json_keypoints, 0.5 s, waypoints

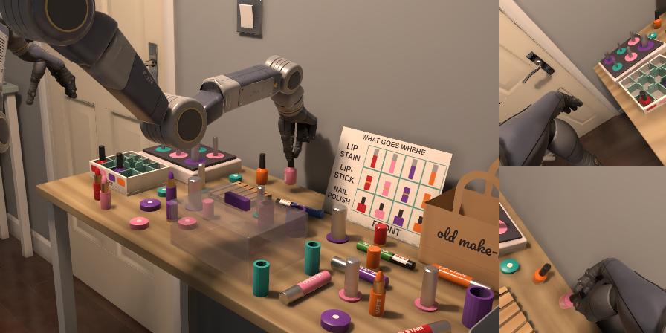R 702 -145 98, 1 -1 -100, 94 35 0, 7, tips 15 35 124, 23 57 125, 6 58 125, -10 40 62, -21 39 56. L 382 378 192, 0 0 -100, -100 0 0, 96, tips 15 12 123, 21 -106 124, 4 -106 125, -13 -107 122, -28 -104 102. Base. Camera -341 -1016 539, 68 65 -33, 70 -72 2
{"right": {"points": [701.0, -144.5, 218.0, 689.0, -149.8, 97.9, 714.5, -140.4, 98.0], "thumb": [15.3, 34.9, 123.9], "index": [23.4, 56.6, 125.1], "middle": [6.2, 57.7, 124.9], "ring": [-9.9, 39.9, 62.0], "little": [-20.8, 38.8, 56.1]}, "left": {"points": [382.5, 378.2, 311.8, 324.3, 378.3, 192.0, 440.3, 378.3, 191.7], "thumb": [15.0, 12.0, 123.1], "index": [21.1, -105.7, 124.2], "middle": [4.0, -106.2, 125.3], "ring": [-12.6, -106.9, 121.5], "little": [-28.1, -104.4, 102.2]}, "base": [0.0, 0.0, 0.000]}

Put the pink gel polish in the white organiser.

{"right": {"points": [700.8, -145.4, 231.2, 692.0, -149.5, 111.2, 710.8, -142.6, 111.2], "thumb": [15.8, 40.5, 122.4], "index": [22.7, 53.1, 124.2], "middle": [6.1, 54.7, 123.7], "ring": [-9.7, 40.8, 57.7], "little": [-20.6, 39.9, 52.9]}, "left": {"points": [382.6, 378.1, 311.9, 324.3, 378.2, 192.0, 440.3, 378.2, 191.7]}}
